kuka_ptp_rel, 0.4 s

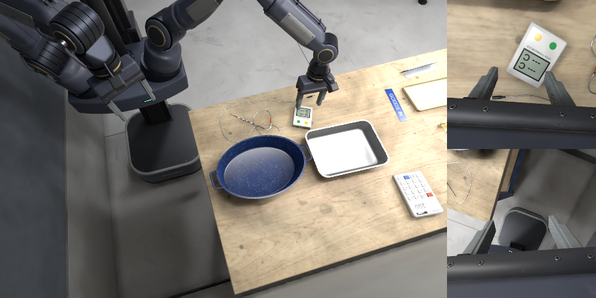R joints -49 28 -3 84 -14 71 25, 400 79 278, 15 14 -98, 43 -90 -6, 81. L joints 46 34 -14 71 9 53 -66, 395 640 50, 21 -2 -98, -7 -100 0, 70. Torso joints 522. Camera 819 210 819, -40 9 -91, 27 96 -2

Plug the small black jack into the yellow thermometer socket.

R: PTP_REL {A1 3.19, A2 3.43, A3 4.12, A4 0.89, A5 1.14, A6 -9.61, A7 -11.52}
R: GRIP(69.2)
L: PTP_REL {A1 -3.10, A2 0.03, A3 -5.09, A4 0.34, A5 -0.19, A6 -1.47, A7 15.08}
L: GRIP(63.1)
